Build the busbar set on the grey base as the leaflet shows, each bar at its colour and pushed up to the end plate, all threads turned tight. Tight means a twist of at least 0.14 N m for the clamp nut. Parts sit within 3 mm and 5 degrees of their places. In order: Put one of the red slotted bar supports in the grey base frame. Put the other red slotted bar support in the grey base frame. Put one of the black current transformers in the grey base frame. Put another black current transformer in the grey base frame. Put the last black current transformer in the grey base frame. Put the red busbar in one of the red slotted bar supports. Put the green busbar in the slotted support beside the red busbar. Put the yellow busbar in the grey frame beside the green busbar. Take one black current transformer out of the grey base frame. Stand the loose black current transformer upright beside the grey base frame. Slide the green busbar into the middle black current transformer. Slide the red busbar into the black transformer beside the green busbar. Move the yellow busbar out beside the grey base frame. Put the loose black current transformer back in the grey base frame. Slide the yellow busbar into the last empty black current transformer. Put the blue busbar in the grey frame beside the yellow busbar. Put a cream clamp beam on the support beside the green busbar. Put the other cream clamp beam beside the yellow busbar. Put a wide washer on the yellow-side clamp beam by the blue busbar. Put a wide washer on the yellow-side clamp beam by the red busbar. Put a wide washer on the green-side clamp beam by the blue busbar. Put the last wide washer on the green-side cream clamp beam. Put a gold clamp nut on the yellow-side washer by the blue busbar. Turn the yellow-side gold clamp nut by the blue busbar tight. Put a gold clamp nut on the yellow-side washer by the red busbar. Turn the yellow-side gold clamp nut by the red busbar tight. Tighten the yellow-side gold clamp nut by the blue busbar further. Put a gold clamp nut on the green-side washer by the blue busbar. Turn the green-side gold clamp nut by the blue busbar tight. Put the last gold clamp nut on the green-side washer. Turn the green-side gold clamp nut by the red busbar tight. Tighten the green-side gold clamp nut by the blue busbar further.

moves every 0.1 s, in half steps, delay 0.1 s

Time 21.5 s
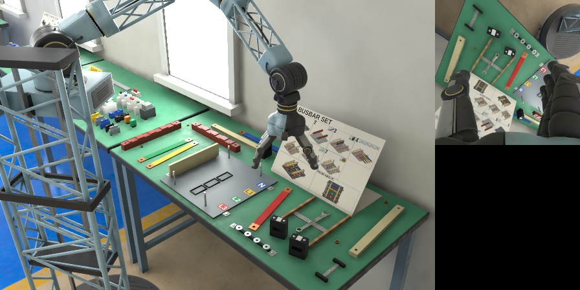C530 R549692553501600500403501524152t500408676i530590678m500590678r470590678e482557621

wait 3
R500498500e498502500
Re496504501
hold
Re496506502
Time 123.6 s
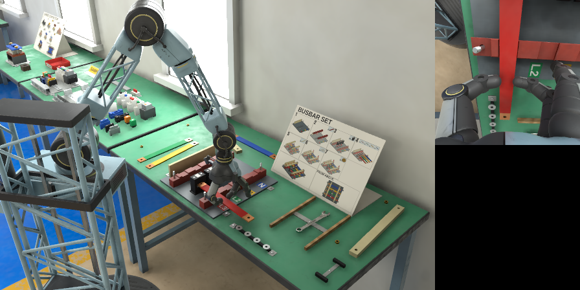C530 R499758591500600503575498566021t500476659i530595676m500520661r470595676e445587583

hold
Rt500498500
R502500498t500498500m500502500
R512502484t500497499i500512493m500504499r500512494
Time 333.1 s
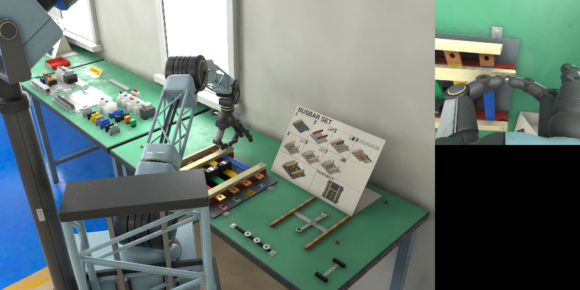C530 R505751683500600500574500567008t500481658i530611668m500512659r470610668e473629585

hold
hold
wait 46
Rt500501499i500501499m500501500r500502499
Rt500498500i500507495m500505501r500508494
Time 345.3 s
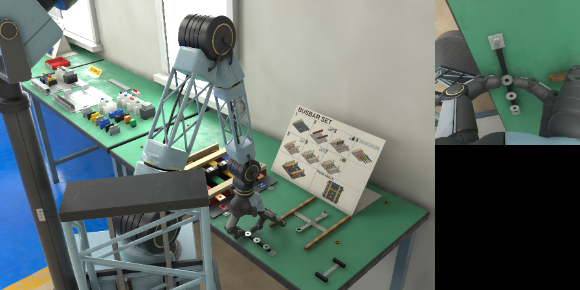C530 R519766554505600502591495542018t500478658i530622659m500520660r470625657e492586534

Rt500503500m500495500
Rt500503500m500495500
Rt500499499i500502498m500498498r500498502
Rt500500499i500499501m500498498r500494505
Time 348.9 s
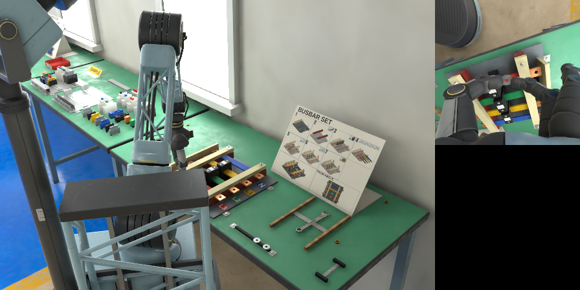C530 R454741628500600500462500592013t500480657i530611667m500516660r470611668e461586548

R466532533502474500500
R486534514
R498522500500498502500
hold
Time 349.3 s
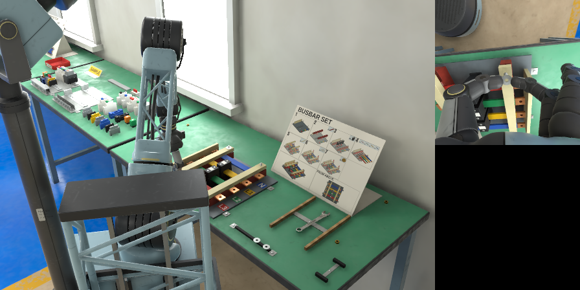C530 R447748634500600499447500585013t500480657i530611667m500516660r470611668e460593558

R502500498502500500500
R502500500
hold
hold
hold
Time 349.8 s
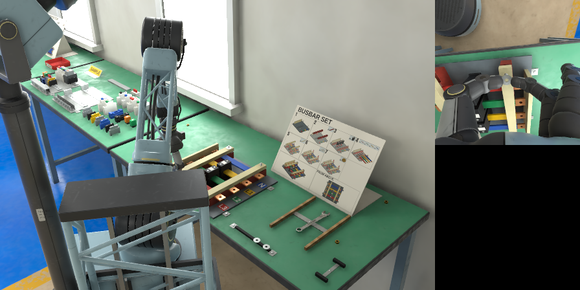C530 R448748634500600500447500585013t500480657i530611667m500516660r470611668e460593557

R500502498
R499506496
R499506496
R500506498
R500506500
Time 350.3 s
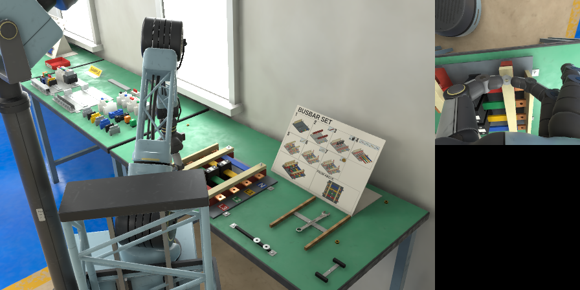C530 R447749633500600500447500585013t500480657i530611667m500516660r470611668e460593558

R500506500
R500506500
R500508500
R500508500
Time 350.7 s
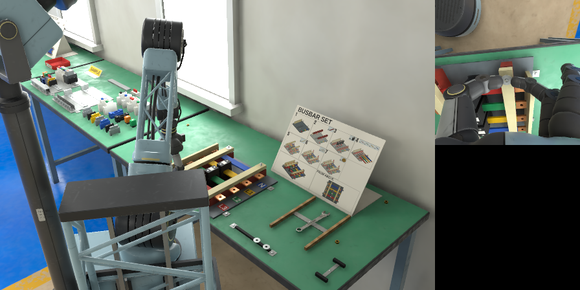C530 R447751633500600500447500585013t500480657i530611667m500516660r470611668e460594559

R500508500
hold
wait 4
Rt500501500m500498499
Rt500501500m500499500
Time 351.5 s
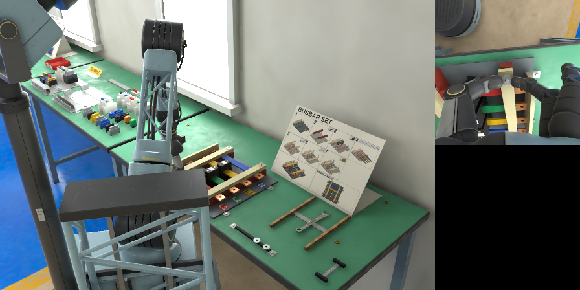C530 R447752633500600500447500585013t500480657i530611667m500516660r470611668e460595559

Rt500499500m500501500
hold
Rt500498500m500502500
Rt500498500i500501499m500503500r500501499
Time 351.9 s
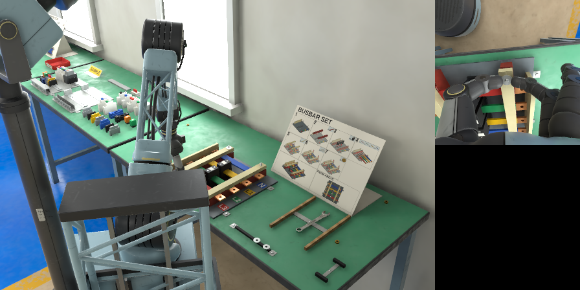C530 R447752633500600500447500585014t500479658i530611667m500517660r470611668e460595559

Rt500497500i500506495m500504500r500507495
Rt500498500i500510493r500510493
Ri500509493r500510492
Ri500507495m500501500r500507494
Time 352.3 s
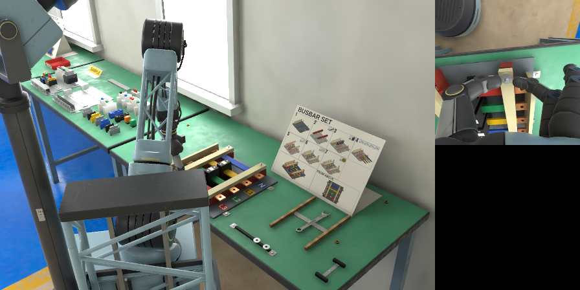C530 R447752633500600500447500585020t500477658i530617663m500520660r470617663e460595559

R502488498500502500500t500498500i500504496m500502500
R505468493500504500500
R519458475500516500500
R540466450500534502500i500501499r500501499
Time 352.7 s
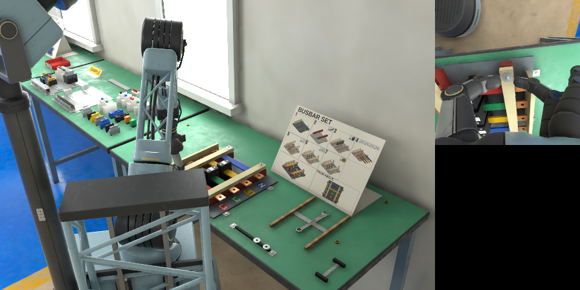C530 R448749633500600500448500586023t500475657i530623658m500522660r470624658e460593557

R558476432502550502500
R568482419502560500500i500501500
R568486415502564500500
R568490415502564500500
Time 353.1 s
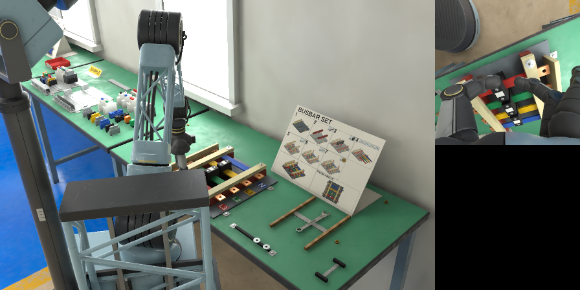C530 R459743619499600502480498598024t500475657i530625657m500523660r470624657e461584545

R570496414500560500500
R568502415500556500500
R568508417500550498500
R570512416500542498500
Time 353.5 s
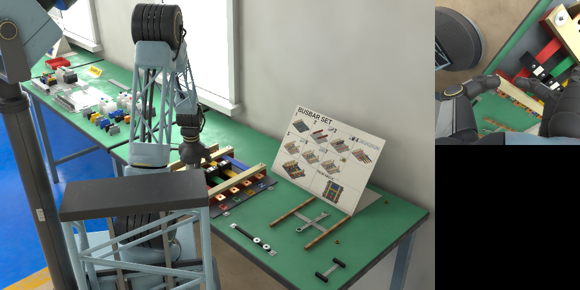C530 R475742598500600504530496595025t500475657i530625657m500523660r470625657e462577532

R570516418500534498500
R572520420500526500500
R573522422500518500500
R573524422500510498500
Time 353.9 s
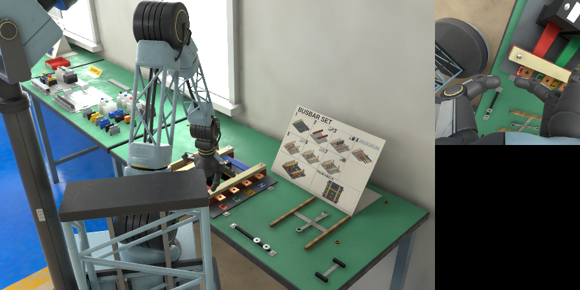C530 R488745583502600505550495586025t500475657i530625657m500523660r470625657e466576527

R571524424500506498500
R571522426
R573522426
R575520426e547508488
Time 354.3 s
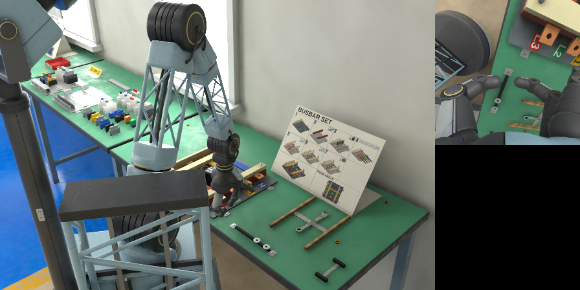C530 R504751566502600505555495583025t500475657i530625657m500523660r470625657e476576524

R573518428498502500500e543508488
R570514430498504500500e544508484
R557518444500504498500e545510486
R536526465500504498500
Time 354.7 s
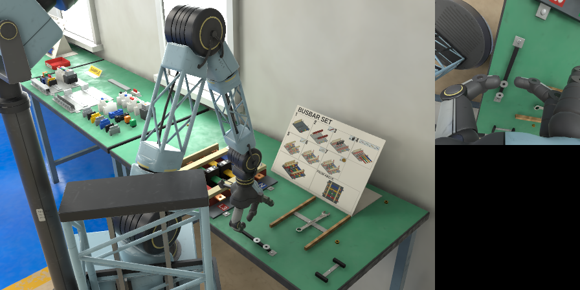C530 R520754551502600504556495583025t500475657i530625657m500523660r470625657e487578520

R516526486
R506514497
hold
hold
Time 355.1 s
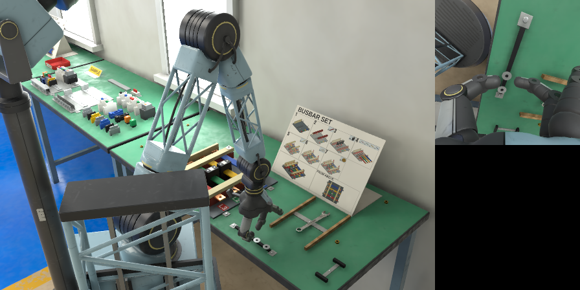C530 R525759546502600504558495582025t500475657i530625657m500523660r470625657e494580520

hold
hold
hold
hold
R505514495
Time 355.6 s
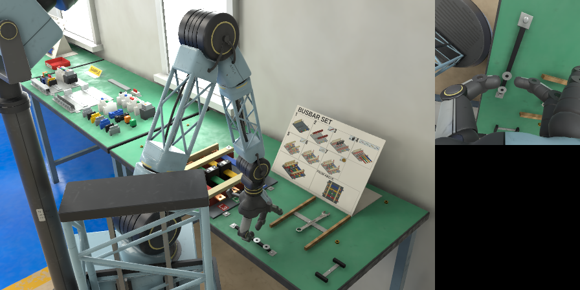C530 R525759546503600504558495582025t500475657i530625657m500523660r470625657e494580520

R511530494
R510536497
R504530499
R500516498502500498500
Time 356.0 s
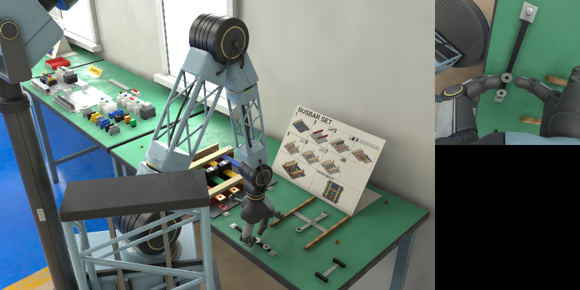C530 R526765545502600504558495582025t500475657i530625657m500523660r470625657e501585523

R500506500
hold
Rt500502500m500498500
Rt500505500m500495500
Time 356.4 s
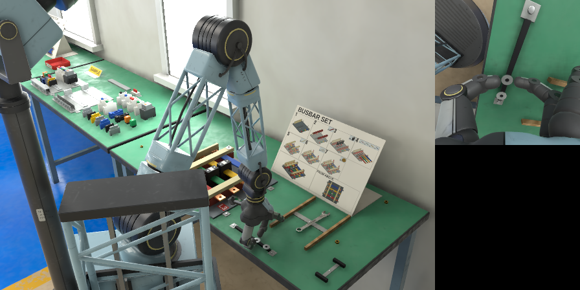C530 R526766545503600505558494582025t500475657i530625657m500523660r470625657e502585524

Rm500495500
Rm500495500
Rt500503501m500495500
Rt500498500m500499499
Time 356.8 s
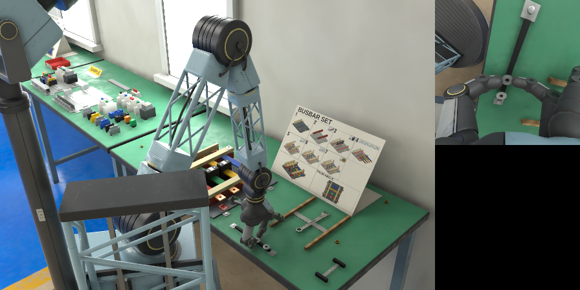C530 R526766545503600505558494582015t500479658i530625657m500518660r470625657e502585524

Rt500500499i500498502m500497498r500497503
Rt500501499i500495504m500497498r500493506
Ri500494505r500493506
Ri500495504
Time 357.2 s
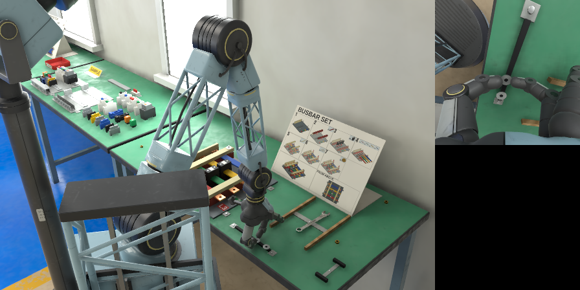C530 R526766545503600505558494582014t500479658i530620661m500516659r470619662e502585524

Ri500493505r500495504
Rt500502499
Ri500494504
hold
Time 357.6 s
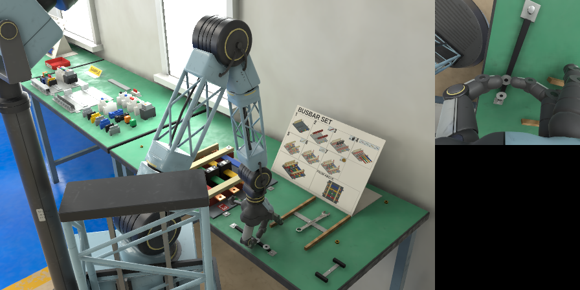C530 R526766545503600505558494582014t500479658i530613666m500516659r470615665e502585524

R500494500
R500486500
R500472502
R501464508498498500500
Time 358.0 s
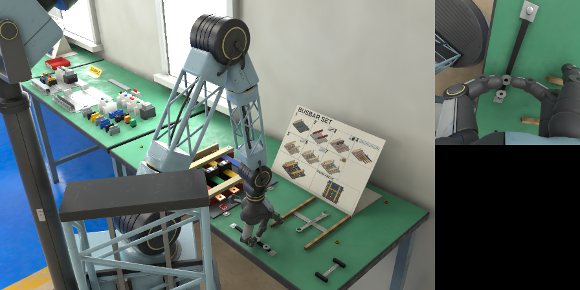C530 R526764545503600505558494582014t500479658i530612667m500516659r470614666e500584523

R506462529498490500500i500499501
R509464553498484502500
R516464579498480502500
R516466595498476500500
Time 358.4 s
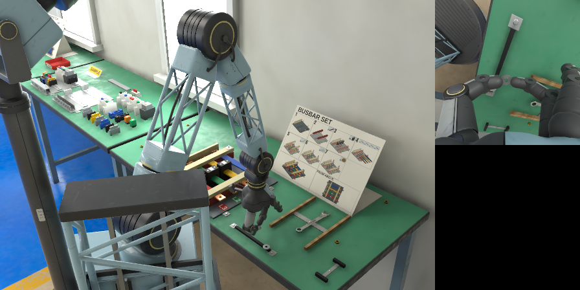C530 R528756553502600504551496586014t500479658i530611667m500516659r470614666e493580521

R515468603498476500500
R514470605498480500500
R514470605498484502500
R512472607498484500500
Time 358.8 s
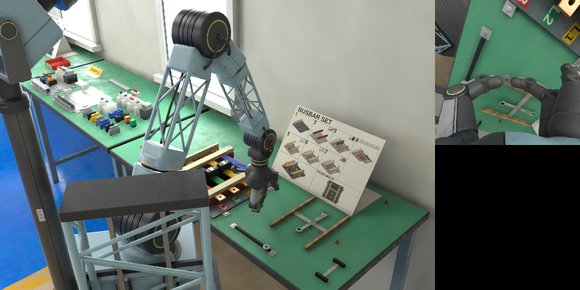C530 R531749575501600502536498593014t500479658i530611668m500516659r470614666e489582528

R510476608500486500500
R508478610500488500500
R508480608500490500500
R508482610500490500500
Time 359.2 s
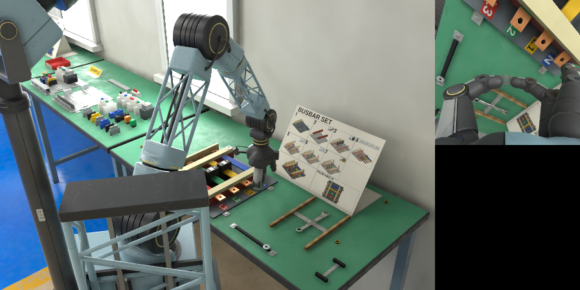C530 R534744598500600501527499596014t500479658i530611668m500516659r470614666e488586537

R508486610500490500500
R508492610502490500500
R508498610502490500500
R506504608500492500500
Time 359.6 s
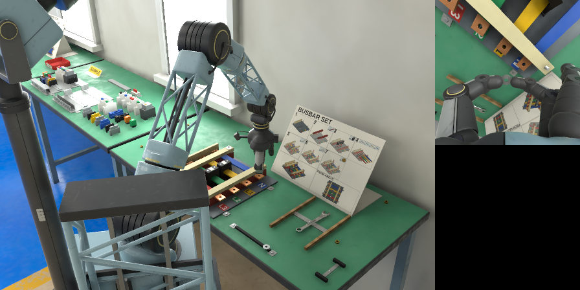C530 R536741622500600500519500598014t500479658i530611668m500516659r470614666e490593548

R505512602500492500500
R505520588502494500500
R505530556502496500500
R503534526
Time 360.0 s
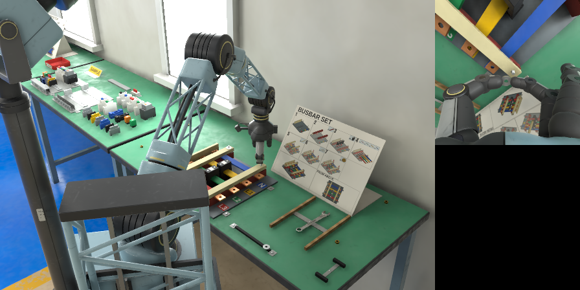C530 R537744643500600499514501599013t500479658i530611668m500516659r470614666e492605560

R501524508
hold
hold
hold
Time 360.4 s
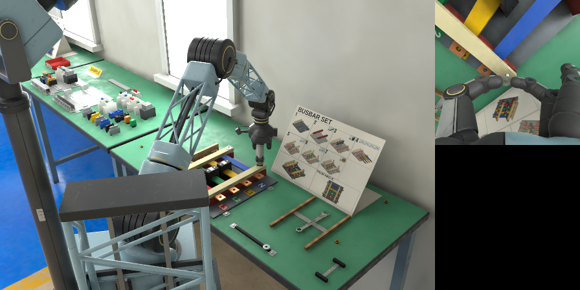C530 R537748644500600500514500599013t500479658i530611668m500516659r470614666e494609564

hold
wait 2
R497498504
R495498507
hold
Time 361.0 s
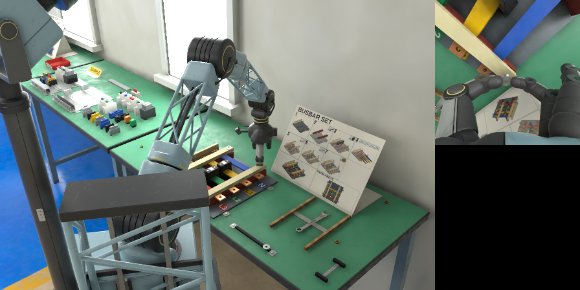C530 R537748645500600500514500599013t500479658i530611668m500516659r470614666e493609564

hold
hold
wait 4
R500502502500500502500
R500506502501498504500
